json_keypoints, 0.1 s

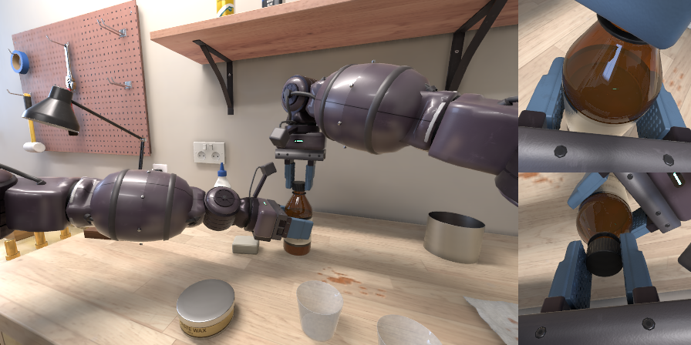R 808 94 172, -2 1 -100, 4 100 1, 28. L 808 92 82, 49 -83 -26, -86 -51 0, 58. Camera 363 30 277, 93 32 -19, 33 -95 0
{"right": {"points": [810.8, 93.3, 292.4, 807.3, 70.0, 172.3, 809.2, 118.3, 172.6]}, "left": {"points": [749.7, 192.5, 112.7, 774.7, 72.7, 81.7, 842.1, 112.2, 81.8]}}

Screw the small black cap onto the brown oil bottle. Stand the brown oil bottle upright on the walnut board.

{"right": {"points": [811.2, 95.1, 290.4, 800.7, 74.2, 170.7, 816.1, 114.8, 170.2]}, "left": {"points": [749.4, 192.7, 114.4, 777.0, 74.5, 83.0, 839.4, 111.0, 83.6]}}
